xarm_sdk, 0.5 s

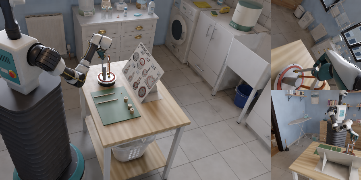R 563 -154 216, 24 -11 -97, 43 90 0, 0, tips 15 36 125, 16 58 126, 7 44 64, -10 42 57, -22 41 51. Base. Camera -731 -965 1233, 70 28 -65, 44 -89 9
arm.set_servo_cartesian([563.4, -153.8, 216.0, 179.8, 15.0, 154.4])
arm.set_gripper_position(1)
arm.move_thumb(15.1, 35.9, 124.6)
arm.move_index(16.1, 57.8, 125.8)
arm.move_middle(6.6, 44.3, 64.2)
arm.move_ring(-10.4, 42.3, 56.5)
arm.move_little(-21.9, 41.5, 51.4)
base.move(0.0, 0.0, 0.0)

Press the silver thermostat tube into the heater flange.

arm.set_servo_cartesian([564.3, -154.0, 207.1, 179.8, 15.1, 154.4])
arm.set_gripper_position(5)
arm.move_thumb(16.7, 45.9, 121.6)
arm.move_index(17.7, 49.1, 122.9)
arm.move_middle(6.6, 44.2, 64.0)
arm.move_ring(-10.6, 42.5, 56.2)
arm.move_little(-21.3, 40.7, 51.5)
